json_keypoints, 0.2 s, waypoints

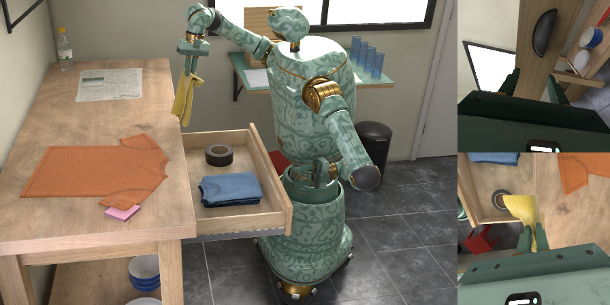R 528 -57 1107, 17 0 -99, 98 9 17, 10. L 198 252 773, 100 0 0, 0 1 -100, 55. Base. Camera 907 1632 1737, -26 -83 -49, -95 30 1
{"right": {"points": [508.1, -57.0, 1225.0, 513.3, -58.1, 1104.2, 543.2, -55.4, 1109.3]}, "left": {"points": [78.3, 251.6, 772.9, 198.2, 252.0, 734.9, 198.4, 251.1, 810.3]}, "base": [0.0, 0.0, 0.000]}

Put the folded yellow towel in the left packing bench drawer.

{"right": {"points": [507.8, -56.2, 1225.7, 515.3, -57.2, 1105.2, 540.8, -54.9, 1109.6]}, "left": {"points": [77.9, 252.3, 772.8, 197.9, 252.6, 734.8, 198.0, 251.8, 810.2]}, "base": [4.6, 20.5, 0.103]}
